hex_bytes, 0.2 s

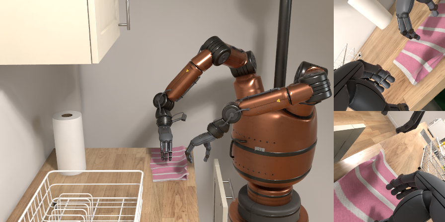R -4 737 1584, 1 100 -1, 2 -2 -100, 60, tips 12 3 104, 18 76 105, 3 76 105, -10 76 102. L 106 691 1443, -5 100 -1, 100 5 1, 39, tips 12 -13 104, 18 -66 105, 3 -65 105, -10 -66 102. Camera 1694, 0 33 94, 100 1 0

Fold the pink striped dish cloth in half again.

7F07FE8C98058057EC429800800800800800800800800800800800800800800800800800800834800800800800800800800800800800800800
